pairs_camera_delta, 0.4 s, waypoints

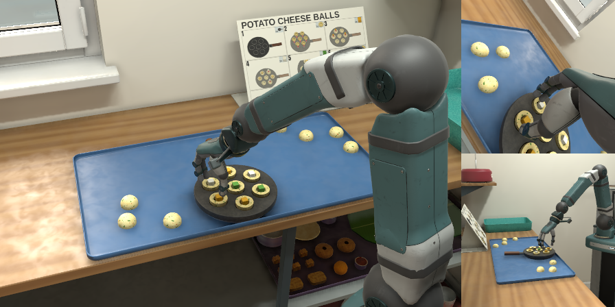R -40 65 1112, 0 82 58, -61 -45 65, 55, tips 15 12 125, 24 82 126, 6 82 125. Base. Camera 775, 1 -82 -57

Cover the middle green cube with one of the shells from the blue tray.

position x=-85 y=+38 z=-16 rotation rx=-0.3 ry=-7.5 rz=-4.4 grip=-13 thumb thumb_x=+0 thumb_y=+7 thumb_z=-1 index index_x=+0 index_y=-5 index_z=-1 middle middle_x=+0 middle_y=-5 middle_z=-1 | base forward=+0 left=+0 turn_left=+0.0
